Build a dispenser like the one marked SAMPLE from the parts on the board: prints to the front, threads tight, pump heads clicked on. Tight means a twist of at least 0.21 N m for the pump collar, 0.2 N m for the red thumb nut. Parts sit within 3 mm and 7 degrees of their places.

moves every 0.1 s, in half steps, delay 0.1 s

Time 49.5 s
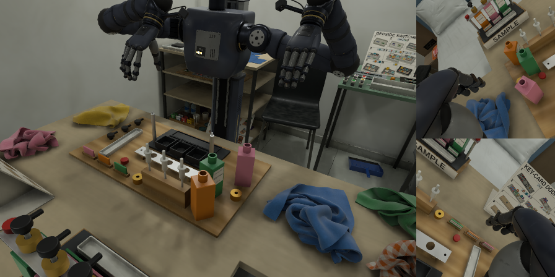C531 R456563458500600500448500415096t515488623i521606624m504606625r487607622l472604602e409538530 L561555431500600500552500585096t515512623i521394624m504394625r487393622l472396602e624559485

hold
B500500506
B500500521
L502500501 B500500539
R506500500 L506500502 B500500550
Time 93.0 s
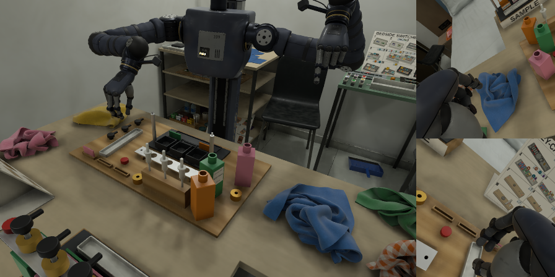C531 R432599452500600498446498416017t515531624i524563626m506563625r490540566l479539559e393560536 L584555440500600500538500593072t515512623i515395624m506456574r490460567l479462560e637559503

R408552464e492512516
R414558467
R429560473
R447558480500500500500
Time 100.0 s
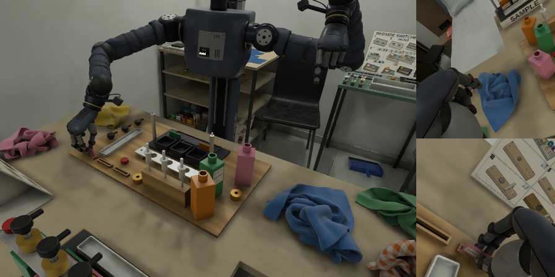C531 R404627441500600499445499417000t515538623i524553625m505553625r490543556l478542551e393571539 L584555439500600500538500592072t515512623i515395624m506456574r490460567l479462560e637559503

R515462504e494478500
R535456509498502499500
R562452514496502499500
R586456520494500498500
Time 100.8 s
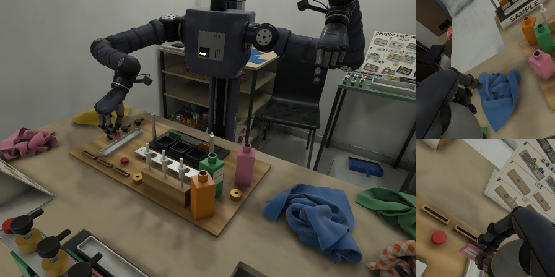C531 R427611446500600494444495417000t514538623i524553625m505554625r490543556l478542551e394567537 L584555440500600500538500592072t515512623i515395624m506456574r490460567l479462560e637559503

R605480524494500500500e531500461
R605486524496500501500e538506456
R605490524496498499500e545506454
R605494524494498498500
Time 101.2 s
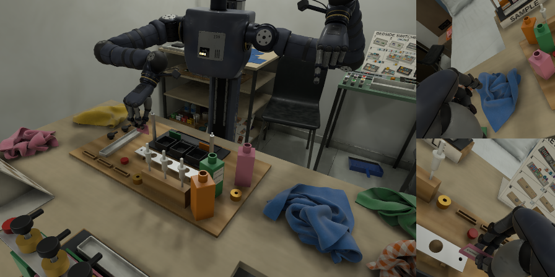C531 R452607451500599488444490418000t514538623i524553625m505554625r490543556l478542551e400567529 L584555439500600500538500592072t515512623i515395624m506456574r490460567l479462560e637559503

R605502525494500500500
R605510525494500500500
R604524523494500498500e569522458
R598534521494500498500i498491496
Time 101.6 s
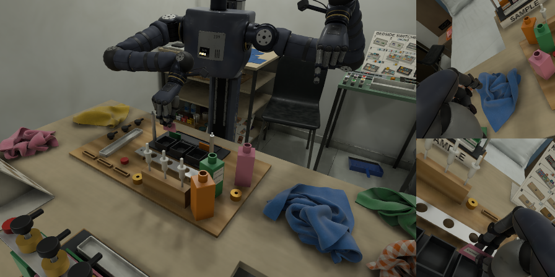C531 R472607456500599484444487418000t514538623i524553625m505554625r490543556l478542551e413571519 L584555440500600500538500592072t515512623i515395624m506456574r490460567l479462560e637559503

R576544518494500500500
R552550514
R527544507498500499500
R510530503
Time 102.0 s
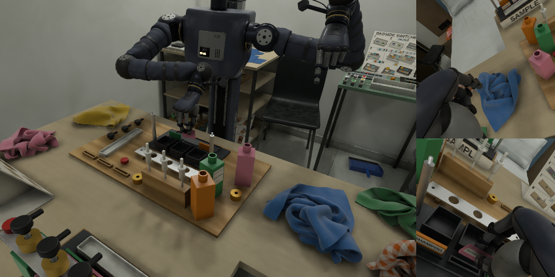C531 R489617459500598480444484419000t514538623i524552625m505554625r490543556l478542551e425577513 L584555439500600500538500592072t515512623i515395624m506456574r490460567l479462560e637559503

R502516501
hold
R500500500498500499500
hold
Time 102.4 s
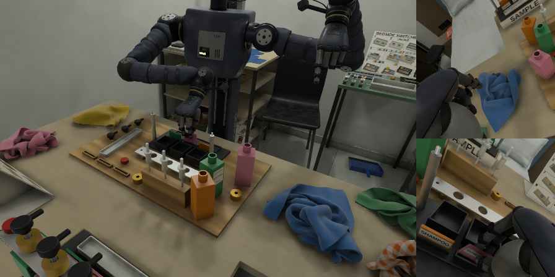C531 R490620459501598480444483419000t514538623i524552625m505554625r490543556l478542551e426580514 L584555439500600500538500592072t515512623i515395624m506456574r490460567l479462560e637559503

hold
hold
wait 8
R499504502495504503500
R501510504490508508500
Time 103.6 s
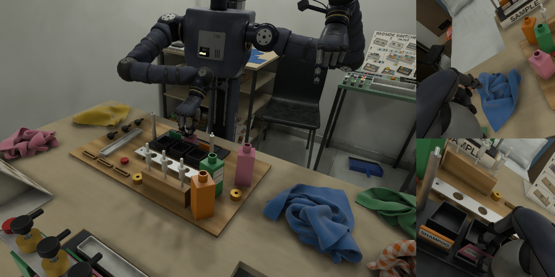C531 R490620459500598479444482419000t514538623i524552625m505554625r490543556l478542551e426580514 L584555439500600500538500592072t515512623i515395624m506456574r490460567l479462560e637559503

R500510506492506506500e512502495
R498506506e503498497
R497502503504500499500
R498504501511500499500
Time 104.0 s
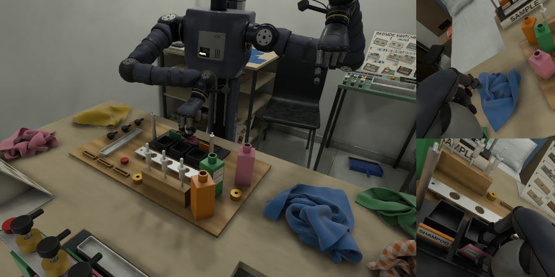C531 R490622460496597475442477422000t514538623i524552625m505554625r490543556l478542551e428580513 L584555439500600500538500592072t515512623i515395624m506456574r490460567l479462560e637559503

R497506495517500498500
R499510489523500500500
R499512487524500502500
R501512490522500504500
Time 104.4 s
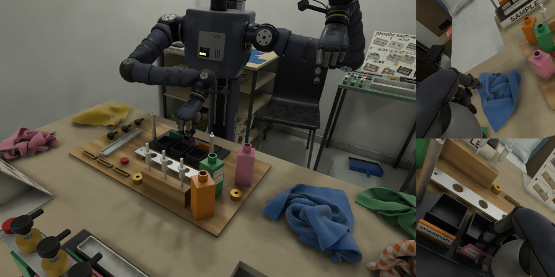C531 R489624459497599488442488420000t514538623i524553625m505554625r490543556l478542551e429580513 L584555439500600500538500593072t515512623i515395624m506456574r490460567l479462560e637559503

R502508494t503516495i497490496m500492496
R501502498
hold
hold
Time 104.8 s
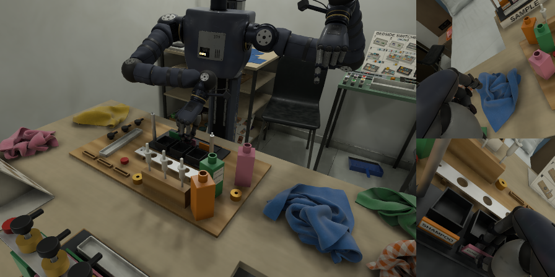C531 R489625459496600495442494419000t514538624i523553625m506554625r490543556l478542551e431580512 L584555440500600500538500592072t515512623i515395624m506456574r490460567l479462560e637559503

hold
hold
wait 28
R500500500t502514494i499492496m500493496
R500498500t501507498i499496499m500497499
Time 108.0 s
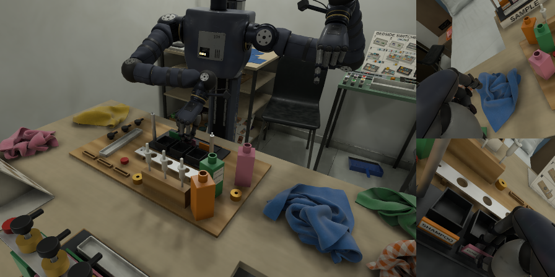C531 R489625458496600495442493419000t514538624i523553625m506554625r490543556l478542551e431580512 L584555440500600500538500592072t515512623i515395624m506456574r490460567l479462560e637559503

Rt500499500i500501500m500501500
R500494500t500498500i499502500m499502500
R500486500t500497500i500503500m500503500
R498474499500502500500t500497500i500504500m500504500
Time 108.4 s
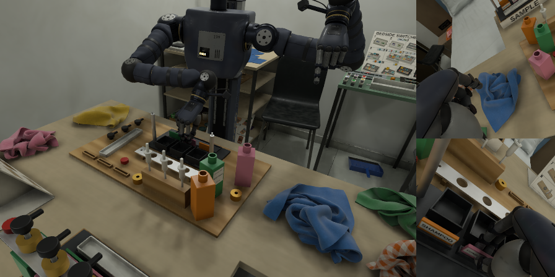C531 R489625458496600495442493419003t514536624i523554625m506555626r490543556l478542551e431580511 L584555439500600500538500592072t515512623i515395624m506456574r490460567l479462560e637559503

R492456500501512498500t500495500i500507500m500507500r500499502l500499502e501468488
R483442502502522499500i500506500m500505500r500498506l501497503e499442481
R463426501502534499500t501498500r500499504l501498505e491418481
R442418501502546499500i501502500r500497504e485406486
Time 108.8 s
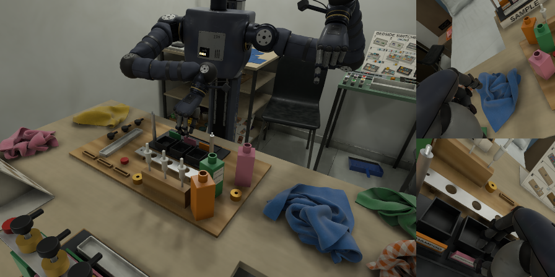C531 R488616459496600496435494424015t514532624i523561625m506562625r490542558l478540553e431573509 L584555439500600500538500592072t515512623i515395624m506456574r490460567l479462560e637559503

R423422503502550499500r500498504l500500502e469408498
R410434503502550499500l500500502e461412508
R400450505501552498500e456424517
R395464506501552498500r500500502l500500502e454432525
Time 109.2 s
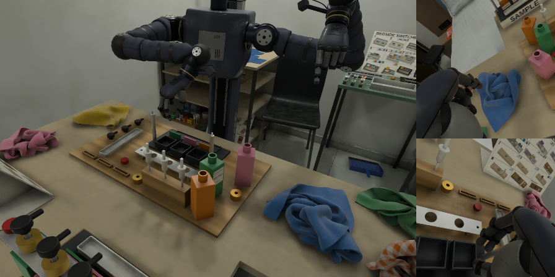C531 R473600459496600498413496450016t515531624i524563625m506562626r490539564l478539557e425554509 L584555439500600500538500592072t515512623i515395624m506456574r490460567l479462560e637559503

R391484505502550499500r500501502e455438530
R391504505502550499500l501500502e461448529
R396526502501550498500e471458523
R406550504501550498500e481476516
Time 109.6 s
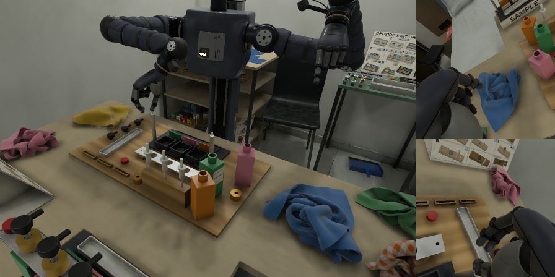C531 R450596460498600500401498486016t515531624i524563625m506562626r490540566l478539559e415541515 L584555439500600500538500593072t515512623i515395624m506456574r490460567l479462560e637559503

R422572504501550498500e495494505
R439586503501550498500e504524493
R461586500498544499500e507542489
R477578500498536499500
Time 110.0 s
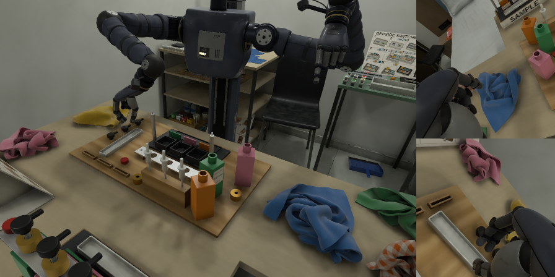C531 R434608461499600501402499519016t515531624i524563625m506562626r490540566l479539560e413540516 L583555440500600500538500592072t515512623i515395624m506456574r490460567l479462560e637559503

R487558501500528500500
R494538500500518500500
R499520502500508500500
hold
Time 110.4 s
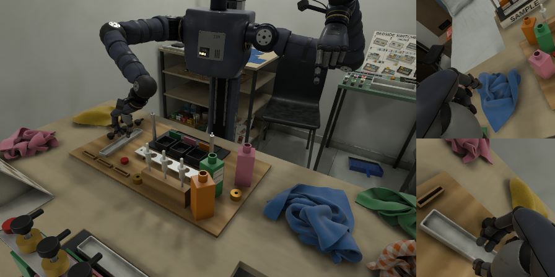C531 R430623461500600500410500543016t515531624i524563625m506562626r490540566l479539560e415549514 L583555439500600500538500592072t515512623i515395624m506456574r490460567l479462560e637559503

R500500500
hold
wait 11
R499510502m500499500
R501520504498500499500t500505499i499498500m500497499r500500499l500500499
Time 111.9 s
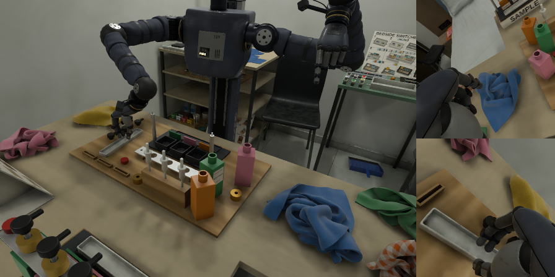C531 R430624461500600500410500544016t515531624i524563625m506562626r490540566l479539560e415549514 L584555439500600500538500592072t515512623i515395624m506456574r490460567l479462560e637559503

R501524504t500501500i500498500m500499500r500500499l500500499
R499520502t500505499i500498499m500497499
R500512500t500499501i501500500m500501500r500500501l500500501
hold
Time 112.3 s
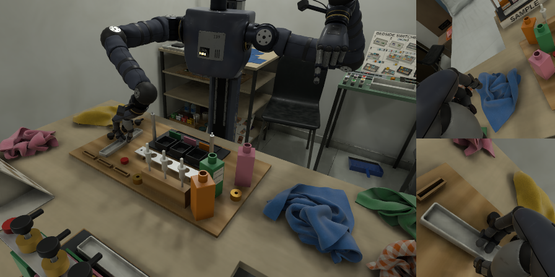C531 R430629462500600500410500544010t515535624i524561625m506560625r490540566l479539559e415552514 L583555439500600500538500592072t515512623i515395624m506456574r490460567l479462560e637559503

Ri500501501
Rt500499500
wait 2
R499504502t500504500i500496500m500497500
R499508502t500505500i500494500m500496500
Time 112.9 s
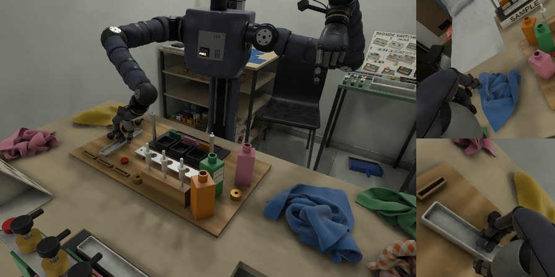C531 R430629462500600500410500544014t515533624i524562626m506561625r490540567l479539560e415552514 L584555439500600500538500592072t515512623i515395624m506456574r490460567l479462560e637559503

Rt500505500i500494500m500495500
Rt500505500i500493499m500495500
Rt500504500i500494499m500495500
Rt500499500i500497500m500495500
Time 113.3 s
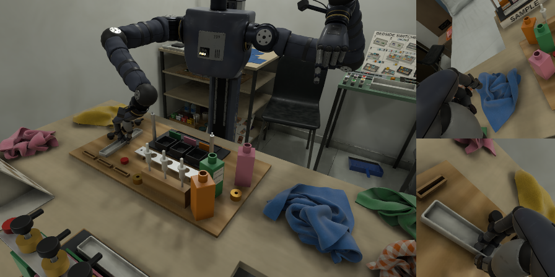C531 R430630462500600500410500544001t515538625i524554626m506555625r490540567l479539560e415553514 L584555439500600500538500592072t515512623i515395624m506456574r490460567l479462560e637559503

Rt500504498i499498499m500499499r500500499
Rt501513496i498495498m500497498r500500497l500500498
Rt502520492i498492496m500494496l501500497
Rt502520492i498491496m499492496r500500497
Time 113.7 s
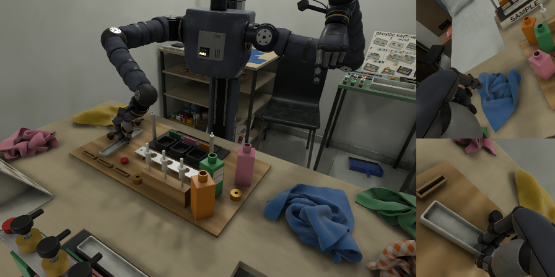C531 R430630462500600500410500544000t515540624i524553625m506554625r490540565l479539559e415553514 L584555439500600500538500592072t515512623i515395624m506456574r490460567l479462560e637559503

R500500500i497490496r500500497l501501497
Rr500500497
Rr500500497l500500498
Rr500500497l500500498
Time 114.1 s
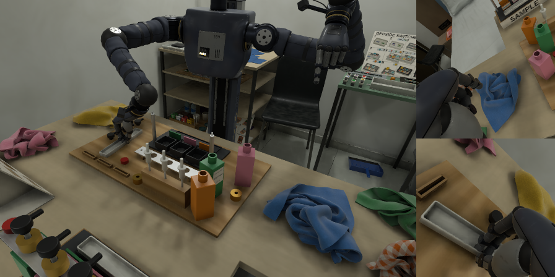C531 R430630462500600500410500544000t514540624i523553625m505554625r490540561l479540555e415553514 L584555439500600500538500592072t515512623i515395624m506456574r490460567l479462560e637559503

hold
Rr500501497l500501498
hold
hold
Rr499501499l500501499
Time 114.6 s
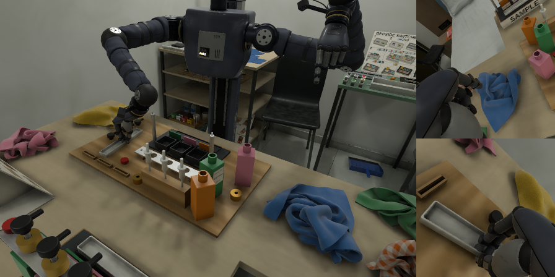C531 R430630462500600500410500544000t514540624i523553625m505554625r490541558l479540553e415553514 L584555439500600500538500592072t515512623i515395624m506456574r490460567l479462560e637559503

hold
hold
Rr500501499l500501499
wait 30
Rt502518493m500491495r500501500
hold
hold
hold
hold
hold
hold
hold
R500490500
R500476500
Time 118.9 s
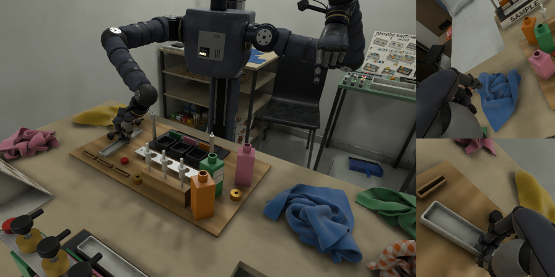C531 R430630462500600500410500544000t514540624i523553625m506553625r490543556l478542551e415553514 L584555439500600500538500592072t515512623i515395624m506456574r490460567l479462560e637559503

R500456500
R500438500500498500500e495462503
R506416502501484498500e486442513
R515402504501466498500e487422517
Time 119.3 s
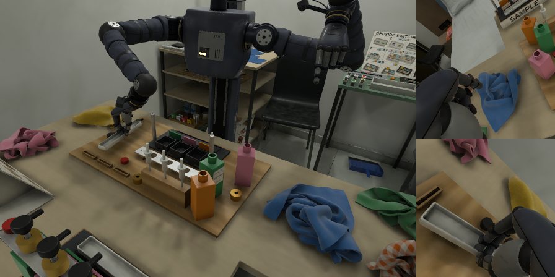C531 R430620461500600499409500543000t514540624i523553625m506553625r490543556l478542551e414548515 L583555439500600500538500592072t515512623i515395624m506456574r490460567l479462560e637559503

R531400506499456498500e495410519
R550406507499452496500e501418519
R568420510499452496500
R582438509499452496500
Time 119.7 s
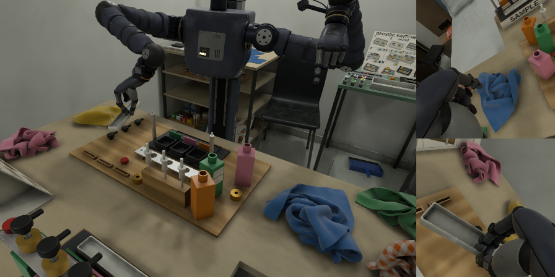C531 R438599463503600499401503511000t514540624i523553625m506553625r490543556l478542551e412531519 L584555440500600500538500592072t515512623i515395624m506456574r490460567l479462560e637559503

R594462510501452496500
R602482512501452496500
R606500513501452496500
R607512511501452496500e539498477
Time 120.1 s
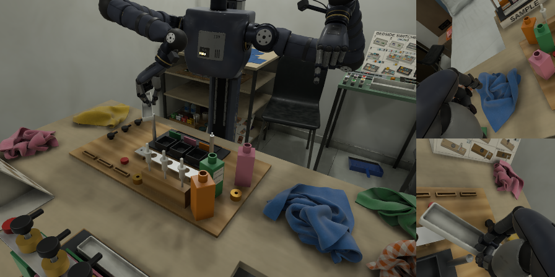C531 R459592465506600500403506476000t514540624i523553625m506553625r490543556l478542551e417525518 L584555439500600500538500592072t515512623i515395624m506456574r490460567l479462560e637559503

R602526512502452494500e542502476
R598536511502450494500e536524472
R594548510501450496500e535540470
R588558511501452496500e534544472
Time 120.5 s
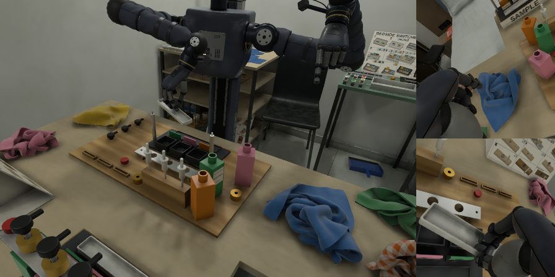C531 R481598468508600504418509443000t514540624i523553625m506553625r490543556l478542551e425526512 L584555440500600500538500592072t515512623i515395624m506456574r490460567l479462560e637559503

R578570510502452494500e535540476
R564580507501454496500
R536578503501470498500
R512570501501488498500
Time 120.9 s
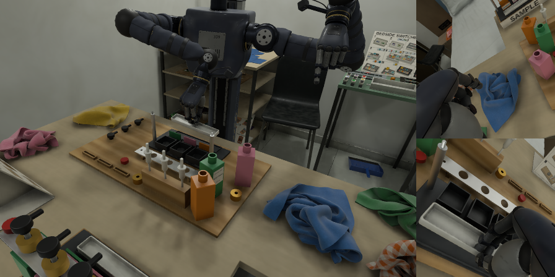C531 R496614469507599508442511419000t514540624i523553625m506553625r490543556l478542551e433535507 L584555439500600500538500592072t515512623i515395624m506456574r490460567l479462560e637559503

R500552500
R498534501
R498516501
hold
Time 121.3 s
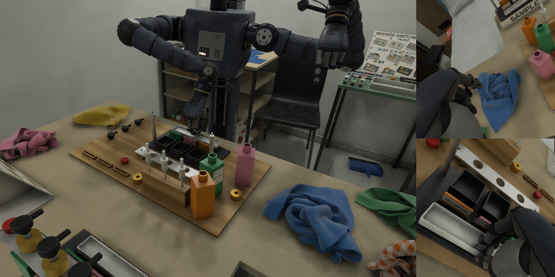C531 R497624470508599509444512418000t514540624i523553625m506553625r490543556l478542551e434543505 L583555439500600500538500592072t515512623i515395624m506456574r490460567l479462560e637559503

hold
R498500499
hold
R500500500
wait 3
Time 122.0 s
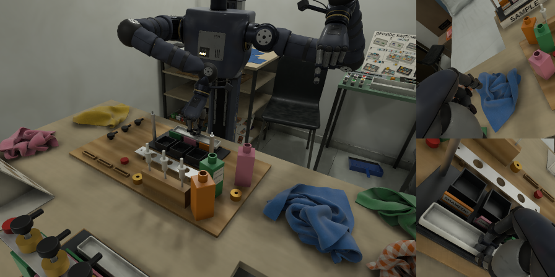C531 R497624469508599509444512418000t514540624i523553625m506553625r490543556l478542551e434543505 L584555439500600500538500592072t515512623i515395624m506456574r490460567l479462560e637559503

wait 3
R501508502493502502500
R501516504487502503500e505518497
R498512501e494524500
R492506498496500501500e491522502
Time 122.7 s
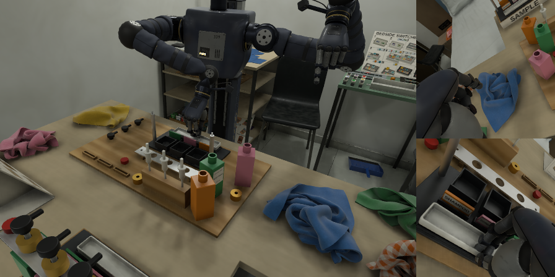C531 R497626470507600503443507418000t514540624i523553625m506553625r490543556l478542551e435545505 L584555439500600500538500592072t515512623i515395624m506456574r490460567l479462560e637559503

R492504498495500503500
R499508502495500505500
R501510502494500507500e509514496
R503510503494500507500e511520497
